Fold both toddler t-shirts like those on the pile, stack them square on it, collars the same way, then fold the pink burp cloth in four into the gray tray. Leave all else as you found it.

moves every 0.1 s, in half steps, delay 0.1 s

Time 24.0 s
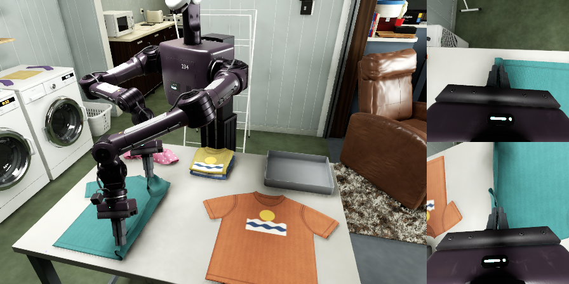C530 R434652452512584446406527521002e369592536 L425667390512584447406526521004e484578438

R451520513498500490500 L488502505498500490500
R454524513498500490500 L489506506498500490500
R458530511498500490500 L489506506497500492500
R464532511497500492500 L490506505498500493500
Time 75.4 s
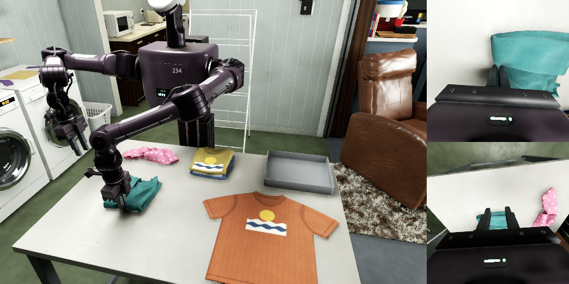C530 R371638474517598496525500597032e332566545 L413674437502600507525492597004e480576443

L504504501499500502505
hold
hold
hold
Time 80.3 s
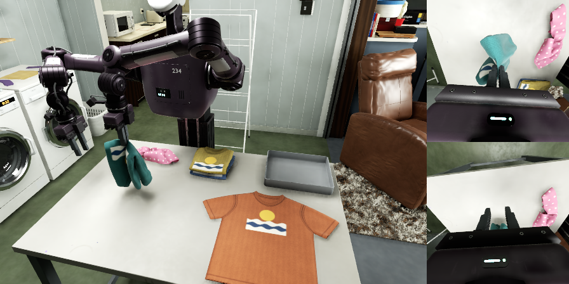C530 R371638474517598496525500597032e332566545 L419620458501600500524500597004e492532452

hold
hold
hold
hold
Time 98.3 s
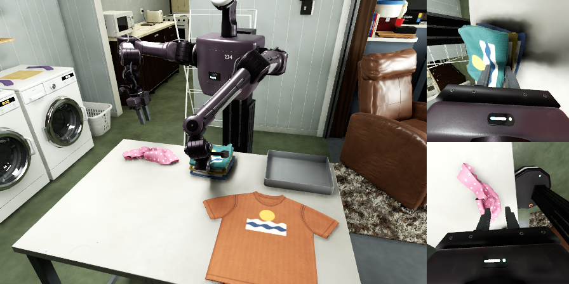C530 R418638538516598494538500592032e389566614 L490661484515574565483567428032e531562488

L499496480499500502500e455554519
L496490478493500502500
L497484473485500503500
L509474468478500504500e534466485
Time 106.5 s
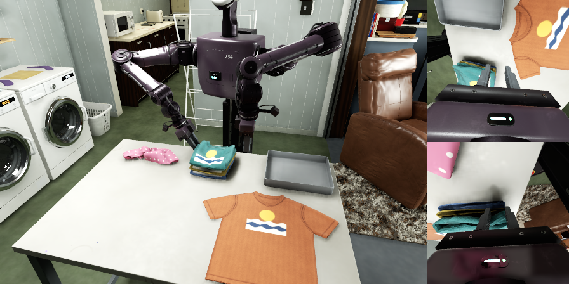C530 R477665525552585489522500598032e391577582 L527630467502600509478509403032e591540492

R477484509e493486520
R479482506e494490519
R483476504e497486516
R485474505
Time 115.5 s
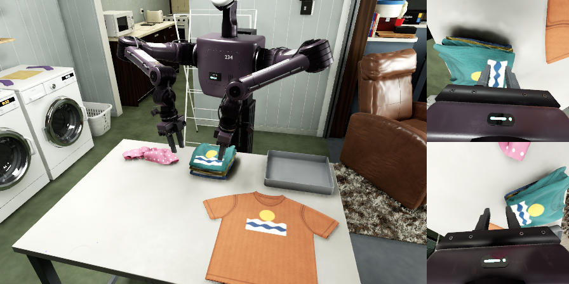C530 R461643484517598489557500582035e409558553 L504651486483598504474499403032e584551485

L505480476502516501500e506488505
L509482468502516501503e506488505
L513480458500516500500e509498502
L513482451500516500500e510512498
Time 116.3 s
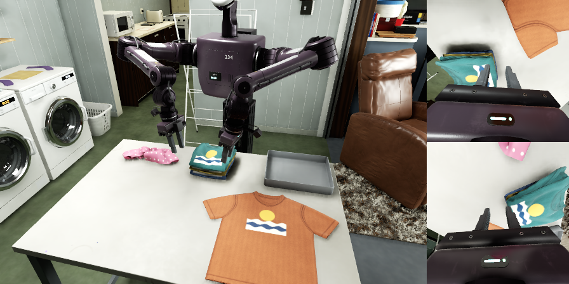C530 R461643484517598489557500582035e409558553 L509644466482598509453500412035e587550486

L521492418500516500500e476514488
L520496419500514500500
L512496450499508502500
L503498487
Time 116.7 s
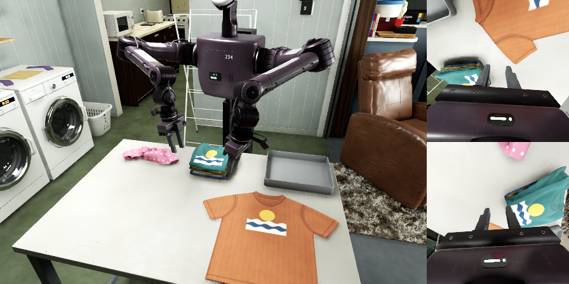C530 R461643484517598489557500582035e409558553 L513643448483598511443500418035e583551485

L500498503
hold
L500498503500500500500
hold
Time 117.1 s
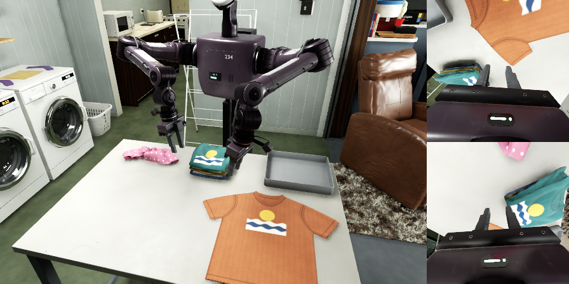C530 R461643484517598489557500582035e409558553 L513643448482598511443499418035e583551485

R500500500
hold
hold
hold
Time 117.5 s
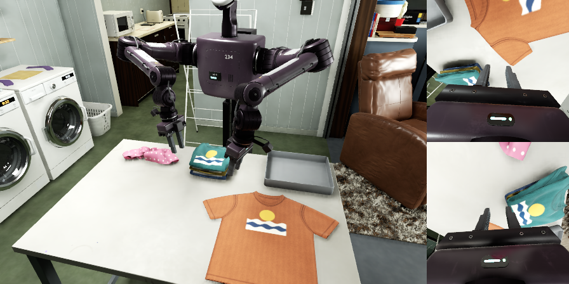C530 R461643484517598489557500582035e409558553 L513643447482598512443499418035e583551485

B501501504
B505504516
B510509532
R503500497 B515513548
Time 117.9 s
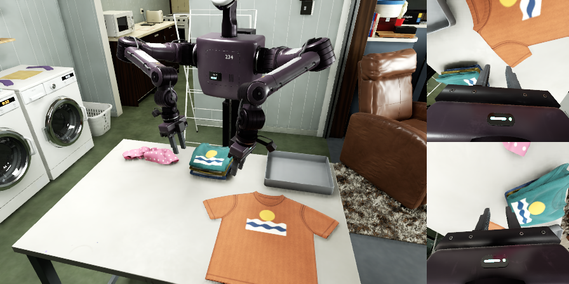C530 R466643479518598489553500585035e412558545 L520642445482598510447499415035e588551485

B518516559
B520518565
B520519567
B519518564
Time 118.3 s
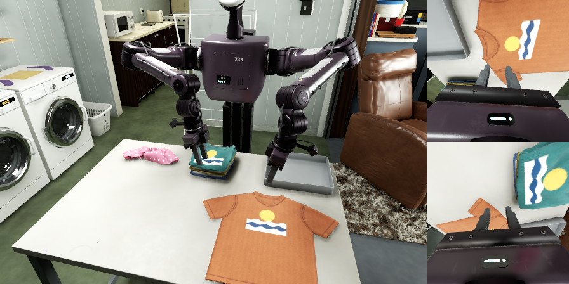C530 R494643459519598493536499593035e427558514 L553643436480598507465500407035e612551489

B517515556
B513512544
B508508529
B504503513
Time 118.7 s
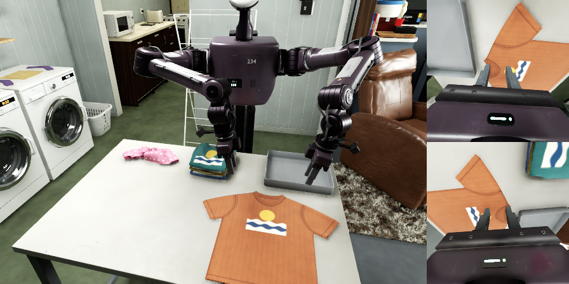C530 R516643449520598496522499597035e441558494 L578643434479598504478499402035e629551495

L493496505
hold
hold
hold
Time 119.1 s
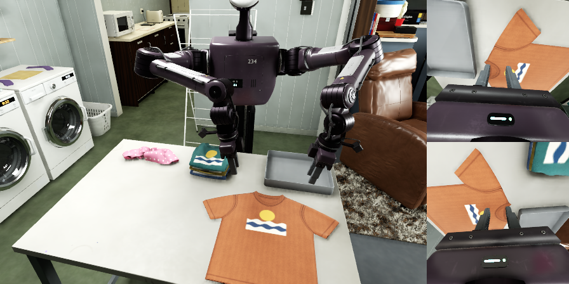C530 R515643449520598496522500598035e442558493 L577642435480598504478499402035e628551495

hold
hold
hold
hold
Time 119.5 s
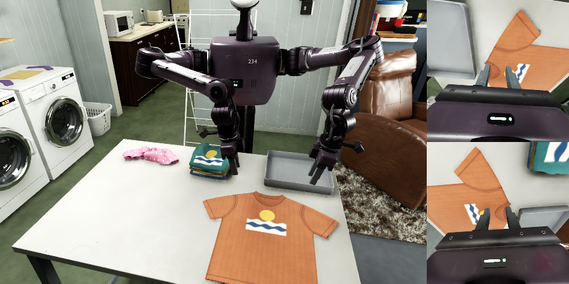C530 R516643449520598496522499598035e442558493 L578643435479598504478499402035e629551495

R497512503 L497512503
R499526502 L497526503
R499538502 L497538500
R499542502 L496542499
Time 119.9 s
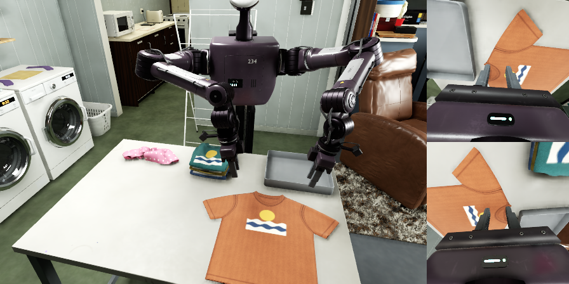C530 R516649449520598496522499598035e442561492 L578649434479598504478500402035e628554494

R497548503 L496546502
R497550503 L495548503500502500500
R499550504498502499500 L496550502
R499550502 L497550500
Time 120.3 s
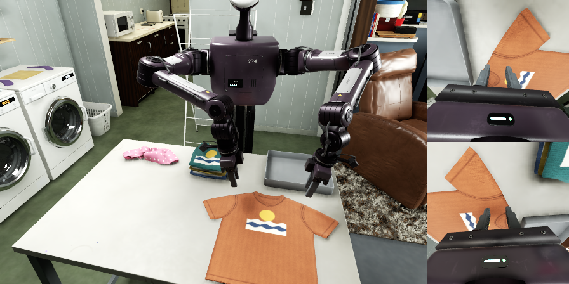C530 R516661449521598496523500597035e443567491 L577661434479598505477500403035e626559491

R499548502e508522494 L496548502
R497544503 L496544502
R499536504 L496538502
R497530503 L496530502
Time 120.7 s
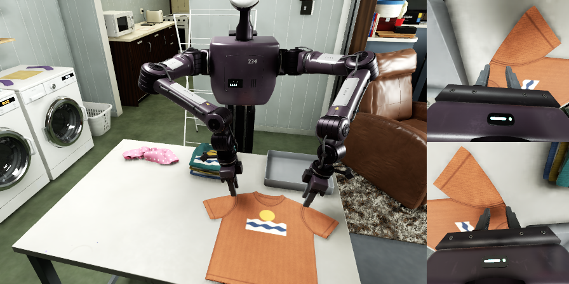C530 R516669449521598495523500597035e444572490 L576669434479598505477500403035e624564489

R499516502 L499516502
hold
R500498503
hold
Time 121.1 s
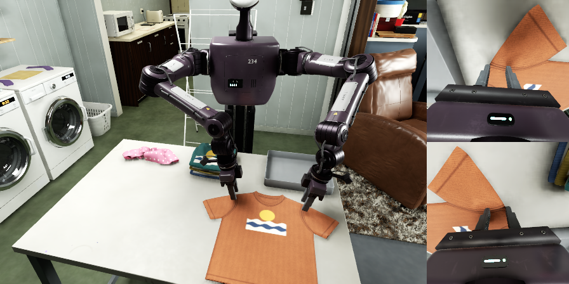C530 R516672449521598495523500597035e444573490 L576672434479598504477500403035e624565488

hold
hold
L497498503
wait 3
R499498504 L499498504
R500500506 L500500506
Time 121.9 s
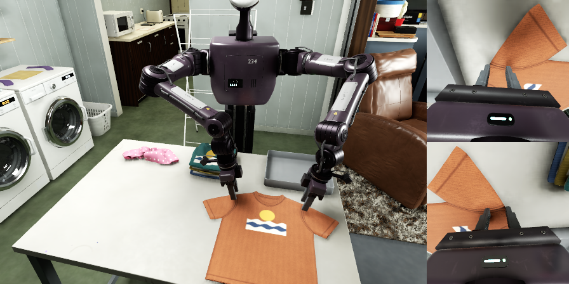C530 R516672449521598495523500597035e444573490 L576672434479598504477500403035e624565489

R500504506 L502504507
R499506507 L503506508
R500506506 L503506505
R499504504 L500504503
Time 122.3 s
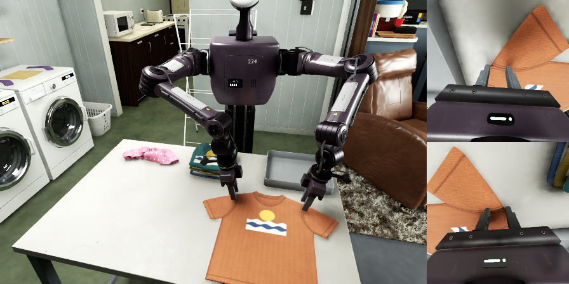C530 R516673450521598495523500597035e444574490 L577673435479598504477500403035e625566489

R499504502 L499504502
R499502502 L499504502
L500506503
R500500503 L500506503
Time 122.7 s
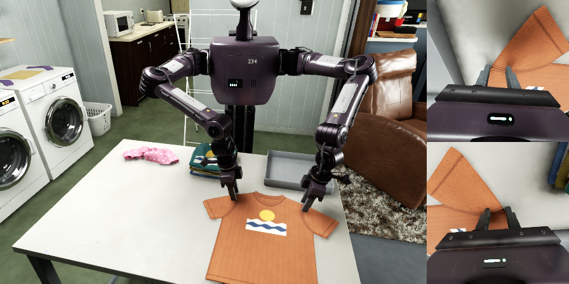C530 R516674450521598495523500597035e444574490 L577674435479598504477500403035e624567489

R500502503 L499504504
R499502502 L500506503
R499502502500500500495 L500506503501500498495
R499500502
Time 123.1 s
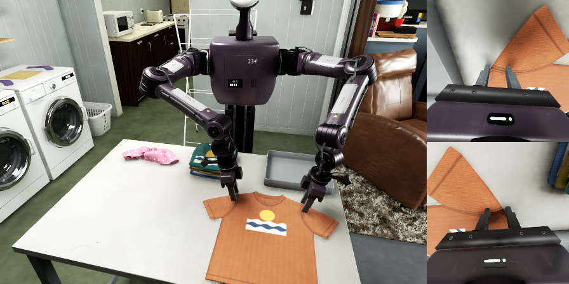C530 R516674450521598495523500597035e444574490 L577675435479598504477499403035e624567488

hold
L500504506501500498495
L500504506
R500498503500500500495 L500506506502500501497
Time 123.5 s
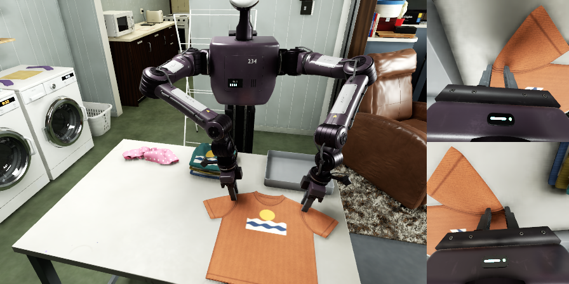C530 R516674450521598495523500597030e444574490 L576675435480598504477499403026e624567488

hold
R499500502500500500497 L501504508
R499502502
R499504502 L500506506
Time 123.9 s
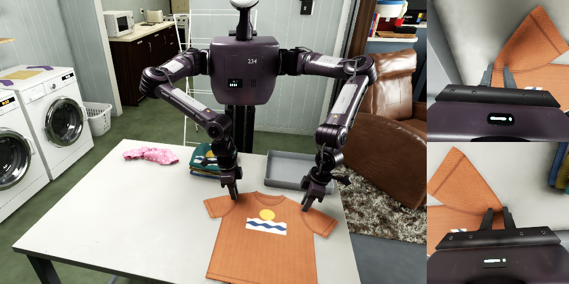C530 R516674450521598495523500597022e444575490 L576674435479598504477499403023e624567489

R500504503500500500495 L500506506501500498495
hold
R499504504500500500495 L502506507503500500495
hold
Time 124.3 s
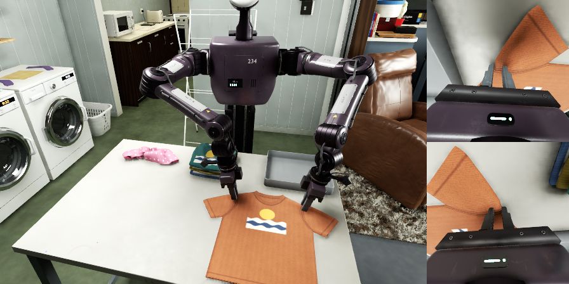C530 R516674450521598495523500597013e444575490 L576674434479598503477498403014e624567488

R499504504503500500497 L501504508501500498497
hold
L500506506
L500506506503500500500
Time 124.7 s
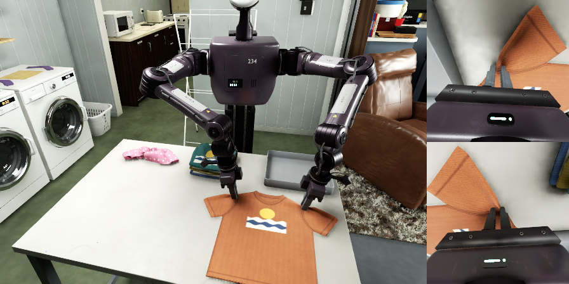C530 R516674450521598495523500597009e445575490 L576675435480598503477499403011e624567488

R499504504500500500497 L500504506503500500497
hold
R499504504500500500497 L500504506501500498497
hold
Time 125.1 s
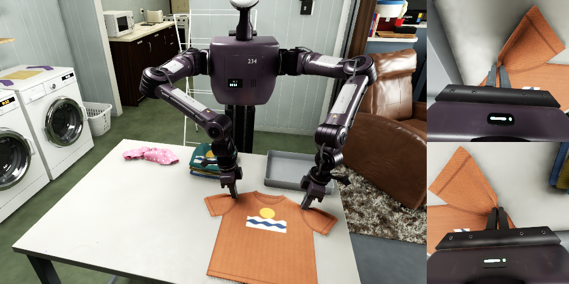C530 R516674450521598495523501597002e444575490 L576674435480598504477499403004e624567488

L500506506
R499506504
hold
R499506504503500500505 L500506506502500501505
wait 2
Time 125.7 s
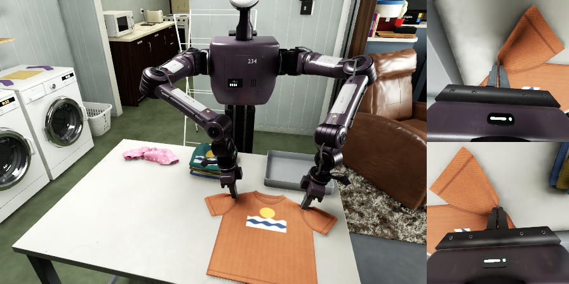C530 R516674450521598495523500597002e445575490 L576674435479598504477499403004e624567488

L500506506501500498500
hold
hold
hold
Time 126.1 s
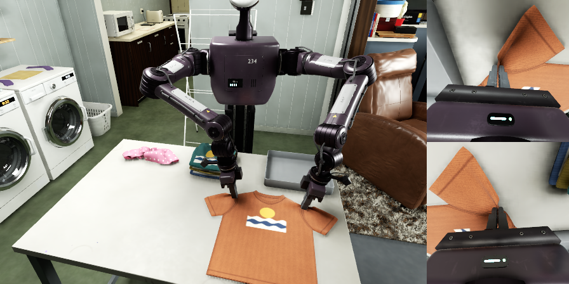C530 R516674450521598495523500597002e445575490 L576674435480598504477499403004e624567488

R499500502 L502500504
R499494502 L500494503
R498486499 L499486502
R497478500 L497478500
R497474500 L498474499
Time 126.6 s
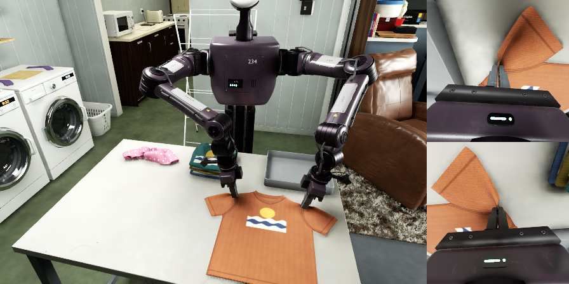C530 R516672449521598496523499597002e444573490 L576672434480598505477500403004e624566489

R497474500 L498472499
R498470499499500502500 L498468499
R497466497 L498464499
R497460497497500500500 L497458497497500500500
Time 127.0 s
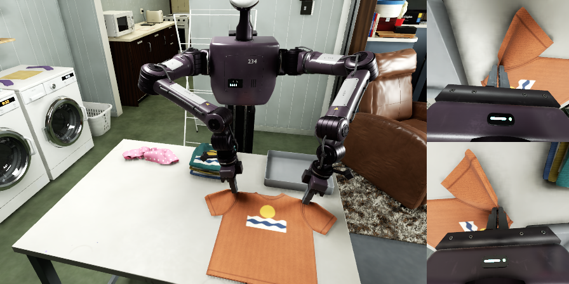C530 R515665449520598495523500597002e443570491 L576665434480598504477500403004e625562490

R495454496497500500500 L496454499496500502500
R495448496496500502500 L496446499496500502500
R495444496494500500500e498466506 L497442497494500500500
R494440498493500502500e496464507 L497440497494500500500
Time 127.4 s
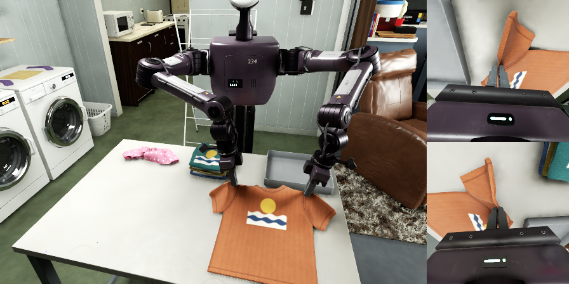C530 R515653447520598491523504597002e441564492 L576653432479598500477495403004e627557492

R495438496495500503500 L494438498494500500500
R495436496495498503500 L494436498493498502500
R495436496493498502500 L496436499493498502500
R494436498494498500500 L496436499493500502500
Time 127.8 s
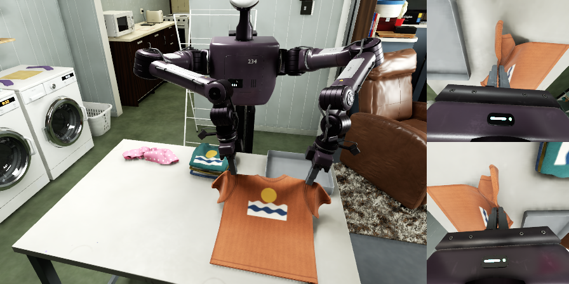C530 R514641446518598487522509597002e440557494 L575641432478597496478491403004e630552496

R494436498494500500500 L494436500494500500500
R493440499493500502500 L496438502496498502500
R494442500493498502500e501468511 L496440502496498502500
R496442502496498502500e499466513 L495442503494500500500
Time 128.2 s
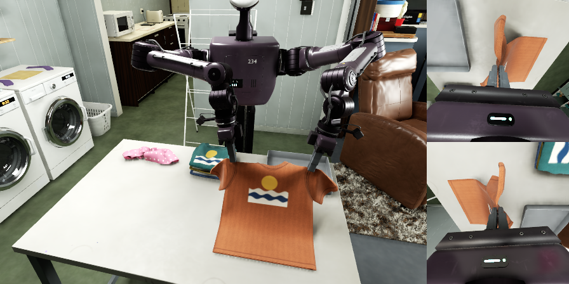C530 R513627445518597483521514597002e439551497 L574627431476597492479487403004e632547500

R493442502496500502500e504462514 L495444506494500500500
R492442501496498502500e503456518 L495442506494498500500
R493442502494498500500e503462518 L493440508494498500500
R493440502494498500500e503466518 L492440506496498502500
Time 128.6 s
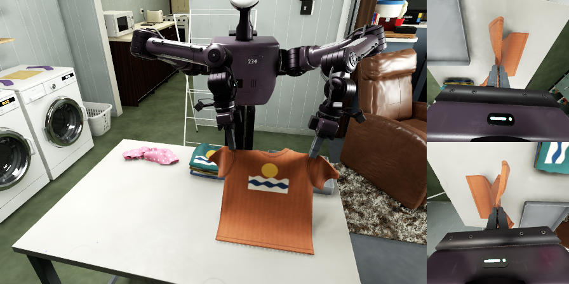C530 R512614445517596479520517597002e438542501 L573614432476596487480482404004e633543503

R490442502496498502500e504460522 L492442506496498502500
R489442501496498502500e504462522 L489442506494498500500
R490444502494496500500e501472520 L491444508494496500500
R489448501494496500500e503470521 L491446508496496502500
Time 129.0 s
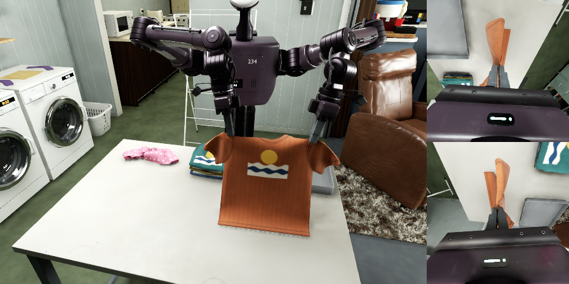C530 R510602445517596476518521596002e438534507 L571602433476595483482478404004e632539506

R489450501496498502500e507466522 L491448508496498502500e491476508
R490454502496498502500e507472519 L489454506497498500500e488470511
R490458502e504482514 L492458506497498500500e485470511
R490464502497498500500e505480515 L492464506497498500500e486476509
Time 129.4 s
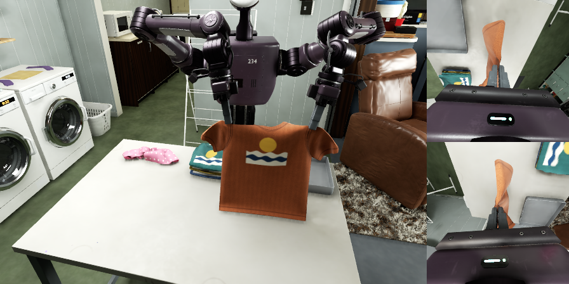C530 R508592445517595474516524596002e439528511 L569592434475595480484476404004e631533509

R492466501e509476521 L492466506497498500500
R492470503497498500500e508480515 L492470506497498500500
R492472503 L492472506
R492474503 L492474506
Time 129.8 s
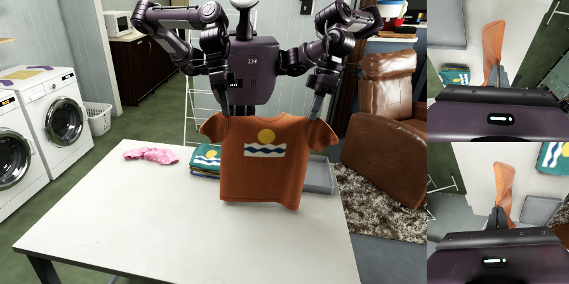C530 R506585445517595473514525596002e439524516 L568585435475594478486474404003e629530511

R492478501499498502500 L493478505e486486504
R494488500 L495486503498498499500
R497496503
hold
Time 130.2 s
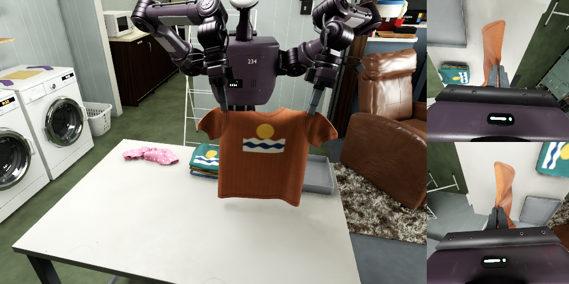C530 R505582445516595472513526596002e440523517 L567582435476594478486474404003e628527512

hold
hold
hold
hold
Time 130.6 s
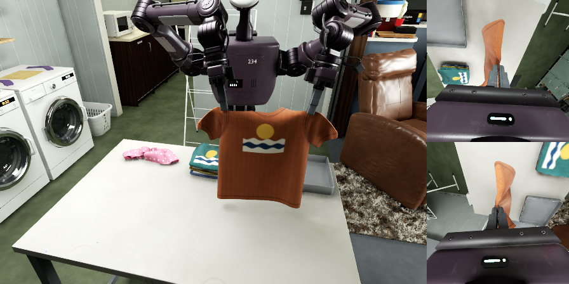C530 R505582445516595472513526596002e440523517 L567582435476594478486474404003e628527512

L500500503
hold
hold
L500498503
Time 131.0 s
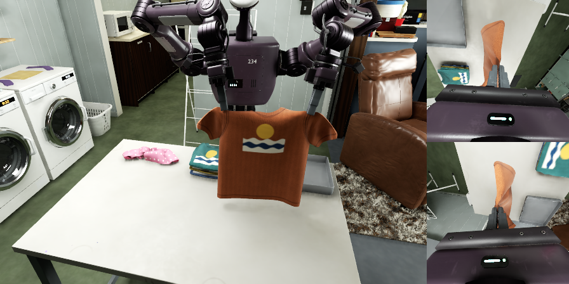C530 R505582445516595472513526596002e440523517 L567583435476594478486474404003e628528512

hold
hold
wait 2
B501498498
B505490492
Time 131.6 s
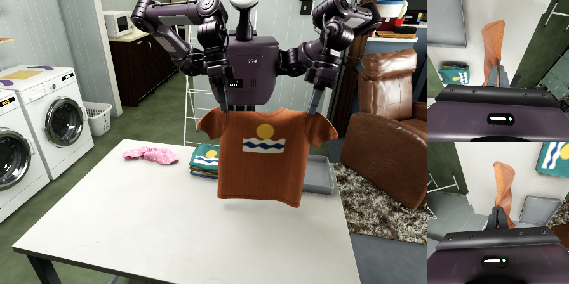C530 R505582445516595472514526596002e439523517 L567583435476594478486474404003e628528511

B510479484
L489498501500500500500 B515468475
B519458467
R489500501500500497500 B523450460
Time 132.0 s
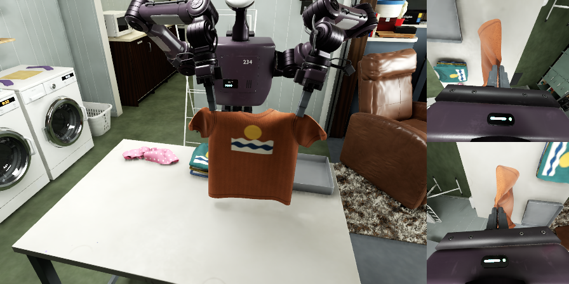C530 R488582442514595471519526595002e422523518 L549583429474594479481474405003e609528499

B525445457
R500498506 L502498504 B525443455
B525444455
B524446457
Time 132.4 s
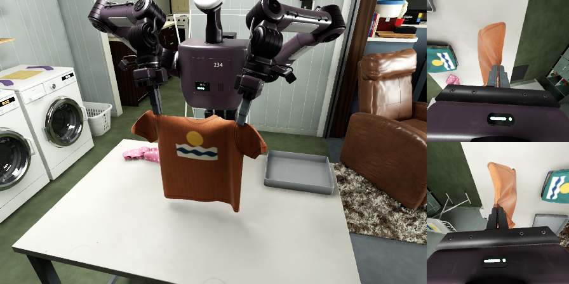C530 R439583440511595469533525591002e390523525 L497583418471594483467474409003e574528480

B522451461
B518458467
B515468474
B510479482
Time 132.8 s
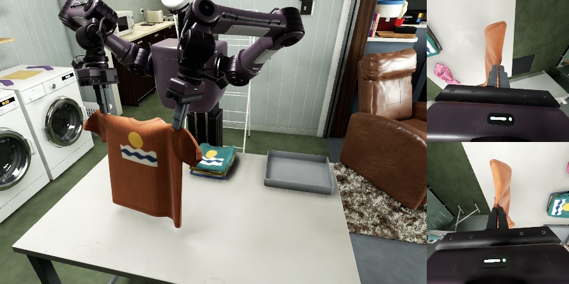C530 R408583443508595468542525587002e366523533 L464583416470595486458474413003e544528470

B505490491
hold
hold
hold
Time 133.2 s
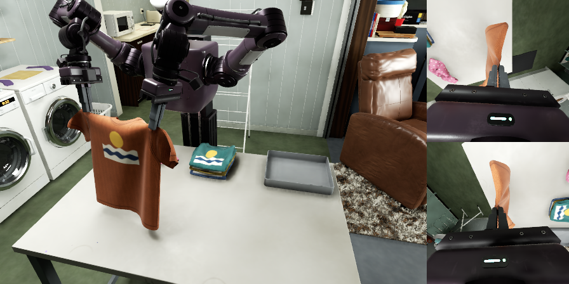C530 R403582445507595468544526586002e363523534 L458583416469594487456474414003e541528468

hold
hold
hold
hold
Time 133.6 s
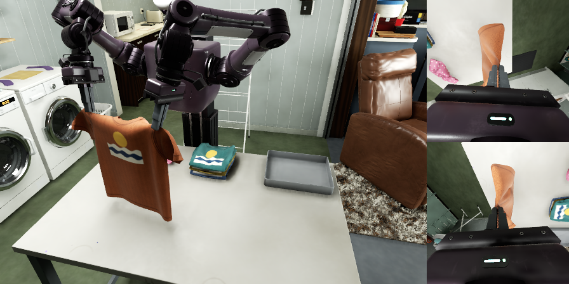C530 R402583444507595468544526586002e363523534 L457583415470594487456474414003e540528468

hold
hold
hold
hold
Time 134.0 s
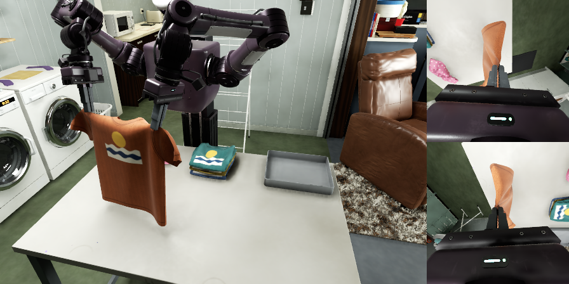C530 R402582445507595468544526586002e363523534 L457583416469594487456474414003e540528468

hold
hold
hold
hold
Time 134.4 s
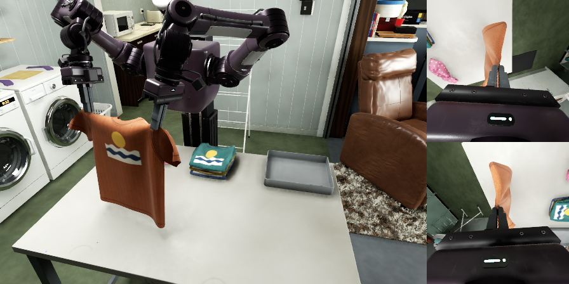C530 R402582445507595468544526586002e363523534 L457583415470594487456474414003e540528468

hold
hold
hold
R492498522501496498500 L496498529501496498500
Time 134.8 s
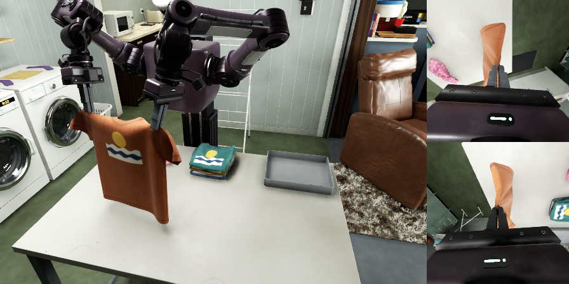C530 R402582445507595468544526586002e363523534 L457583415469594487456474414003e540528468

R485498542504494498500e485498529 L493498554504494498500e504490511
R484496552505492497500e490492539 L491496566505494497500e503482518
R484496552505492497500e488494535 L492494567505492497500e501486514
R485498548505494497500 L492496564505492497500
